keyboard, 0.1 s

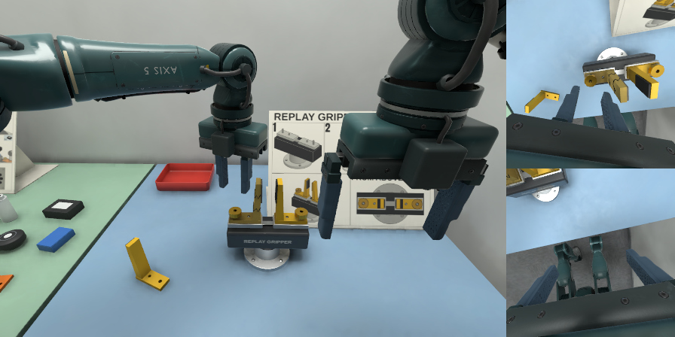R 140 185 203, 0 100 0, 100 0 -1, 110. L -36 251 393, -1 100 1, 91 2 -40, 36. Base. Head 1 29. Camera 1219, 0 49 87, 100 0 0

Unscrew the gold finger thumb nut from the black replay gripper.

L> f14
